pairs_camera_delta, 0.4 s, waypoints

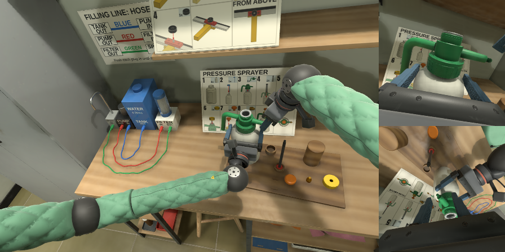R 263 -14 724, -6 45 89, -72 61 -35, 48. L 214 14 833, 32 -75 58, 93 12 -35, 105. Base. Camera 842, -19 -65 -73

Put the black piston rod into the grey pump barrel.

R: position x=+63 y=+50 z=-16 rotation rx=+3.8 ry=+9.8 rz=+12.3 grip=-16 | L: position x=+0 y=+1 z=+2 rotation rx=-0.5 ry=+0.2 rz=-0.2 grip=-15 | base forward=+0 left=+0 turn_left=+0.0
